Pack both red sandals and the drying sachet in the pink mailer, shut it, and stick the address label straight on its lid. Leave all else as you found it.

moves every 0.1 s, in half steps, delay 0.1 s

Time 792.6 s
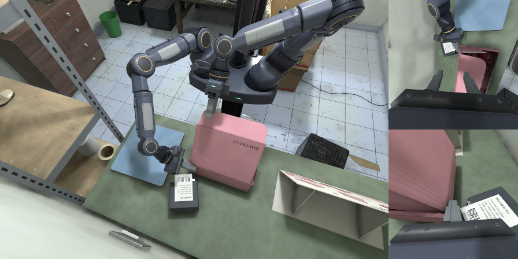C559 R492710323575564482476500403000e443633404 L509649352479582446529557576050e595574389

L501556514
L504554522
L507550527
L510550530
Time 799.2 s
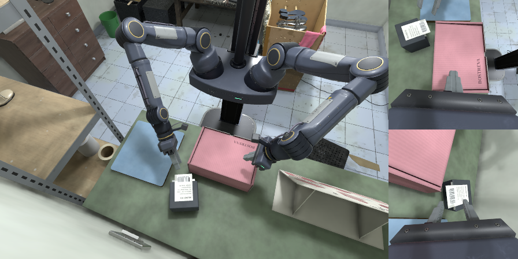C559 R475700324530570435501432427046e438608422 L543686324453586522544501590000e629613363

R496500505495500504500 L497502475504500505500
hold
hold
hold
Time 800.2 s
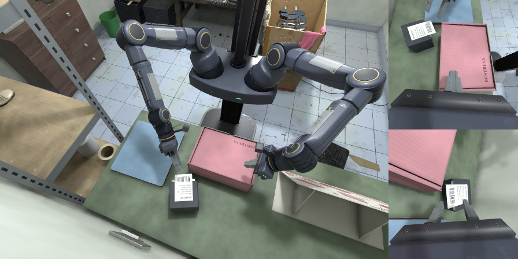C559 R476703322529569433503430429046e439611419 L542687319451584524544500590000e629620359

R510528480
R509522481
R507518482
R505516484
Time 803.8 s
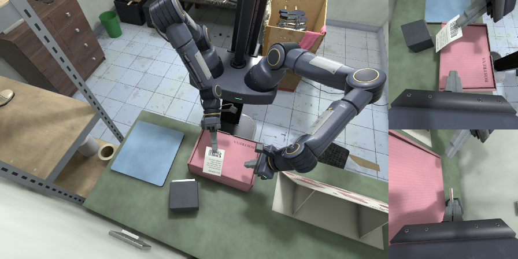C559 R516683335504556417477420445000e479585413 L543687319451584524544500590000e629620359

R551494532517506503500
R526498518511504502500
R509500509
hold
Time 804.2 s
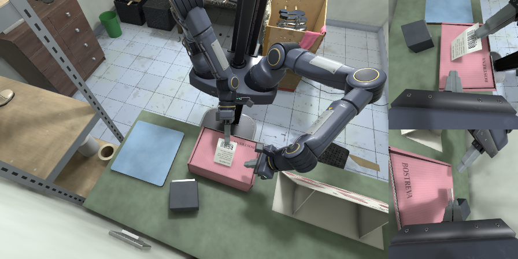C559 R527681341499566425475427437000e492579418 L542686319451584524544500590000e628620359

hold
R506520508499500498500 L479510513
R512536513497502500500 L458520521
R511540519502502499500 L447526526
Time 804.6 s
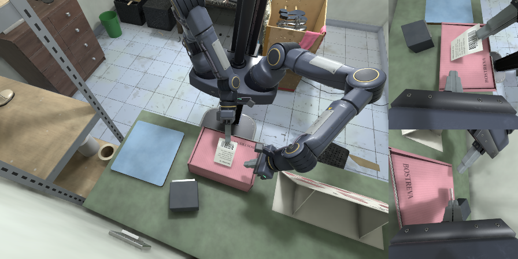C559 R527682341498566425475427436000e493579417 L541687319451584524544500590000e628620358

R508532521508500497500 L447526526
R505530521511500495500 L444526528
R503530518512500493500 L444528528
R503528515511500495500 L452524525
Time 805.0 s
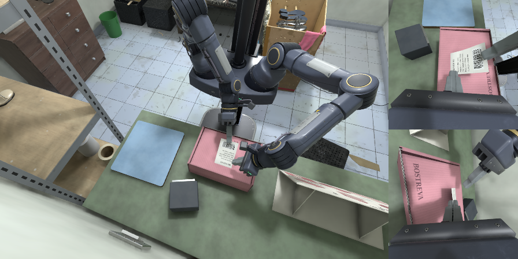C559 R529689345499569428473430434000e494582413 L530692324451584525544500590000e622623355

R505524514510500497500 L459522522497500500500
R503516510506500498500 L477526516
L493530515
L502534513
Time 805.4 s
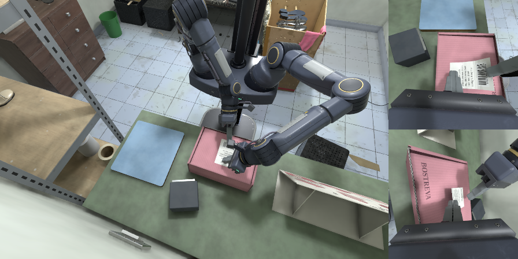C559 R530693346501574432471435429000e495584411 L522697328451584524544500590000e617624353

L503530510
L502524506
L501520504
hold
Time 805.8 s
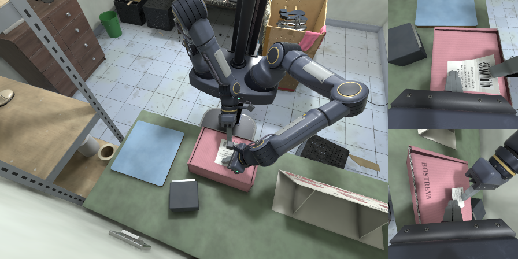C559 R530694347501574432471435429000e494584411 L523703329451584524544500590000e618627352

R499502506500500500516
L500508503
hold
hold
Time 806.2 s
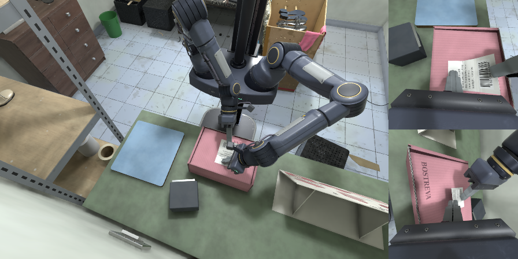C559 R530694346501574432472435429000e495584411 L523704329451584524544501590000e618628352

hold
hold
R500500503
R498492511
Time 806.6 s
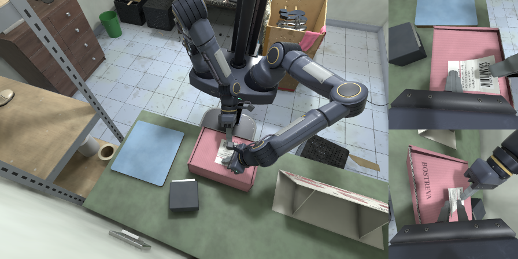C559 R530694347501574432471435429016e494584411 L523704329451584524544501590000e618628352

R498482521
R499476526
R499476526
R499478526
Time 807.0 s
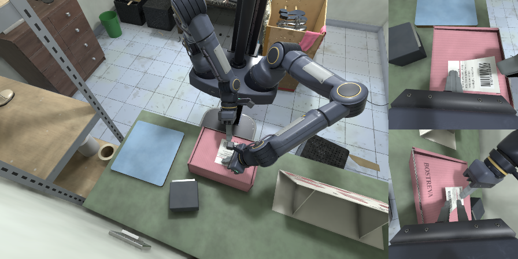C559 R530690349501574432471435429016e494581414 L523704329451584524544501590000e618628352

R499482523
R498488514
hold
hold
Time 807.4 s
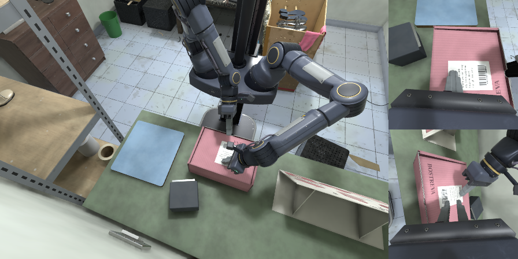C559 R530686353501574432471435429016e493578419 L523704329451584524544501590000e618628352

R500502503
R498500504500500500540 L500504503
R487484512500500500540 L503488510
R471468521500500500540 L507474520
R460452529500500500540 L511472539
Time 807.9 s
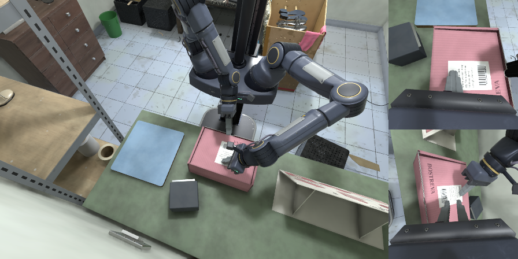C559 R529685354501574433472435429017e493577421 L523704330451584524544500590000e618627352

R452444533500500500540 L518486551
R449440535500500500534 L516510545
R449442535 L508524529
R449442532 L503530515e490520490
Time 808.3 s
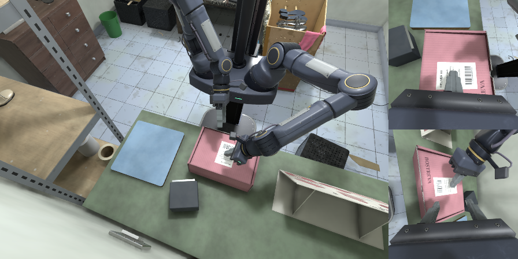C559 R520674360501574432472435429075e485570437 L526700338451584523544501590000e623622355

R454446531 L500522507
R460456527 L498512504
R471468521 L500504503
R485486511 L500490507
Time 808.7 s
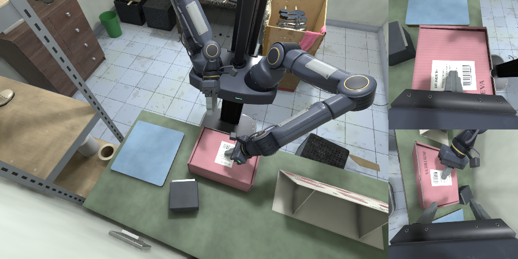C559 R511663366501574432472435429080e477567455 L527704339451584523544501590000e623623355

L503474515
R500500503 L508470529
L515478541
L513498542
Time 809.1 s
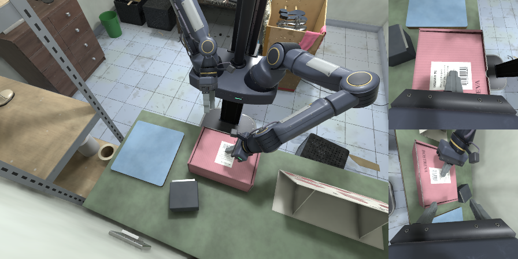C559 R509661366501574433472436429080e476567459 L528700342451584523544501590000e624620357

L510512535
L505522521
L503526510
L501526504
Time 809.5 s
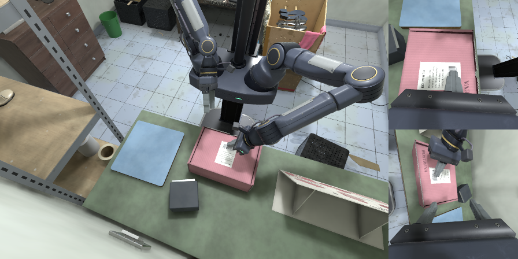C559 R509661366501574433472436429080e476567459 L530702348451584523544501590000e627618359

L500520503
hold
hold
hold
